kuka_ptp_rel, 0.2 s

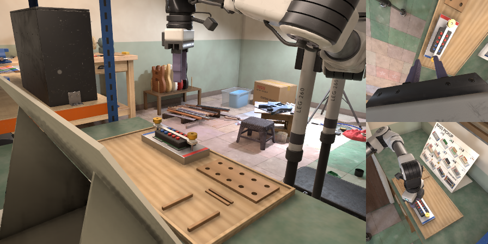R joints -16 104 73 111 71 100 138, 560 -291 192, 0 0 -100, 84 55 0, 33. Torso joints 646. Camera 1039 275 316, -62 -71 -32, -76 65 1

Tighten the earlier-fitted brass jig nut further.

END
